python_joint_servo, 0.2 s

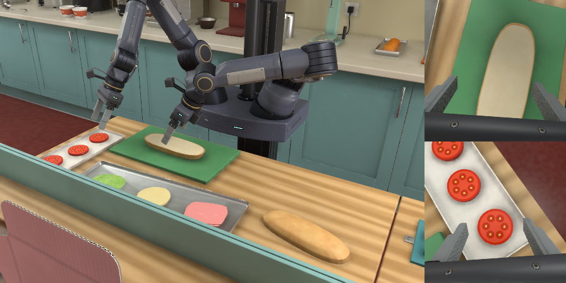R joints 8 25 1 114 104 -29 83, 499 -318 72, 42 -24 -87, -48 -87 0, 77. L joints 22 58 62 101 122 -51 -23, 470 -20 90, 6 -48 -87, -99 -13 0, 104. Torso joints 483. Base. Camera 1385 649 642, -77 -45 -46, -50 86 1
right.servo_j([0.135, 0.428, 0.018, 1.997, 1.813, -0.510, 1.447])
right.gripper.move(0.077)
left.servo_j([0.389, 1.005, 1.079, 1.755, 2.138, -0.891, -0.394])
left.gripper.move(0.104)
torso.move(0.483)
base.move(0.000, 0.000, 0.000)

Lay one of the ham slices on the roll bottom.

right.servo_j([0.134, 0.429, 0.019, 1.996, 1.814, -0.512, 1.446])
left.servo_j([0.424, 0.961, 1.045, 1.759, 2.114, -0.832, -0.289])
left.gripper.move(0.064)
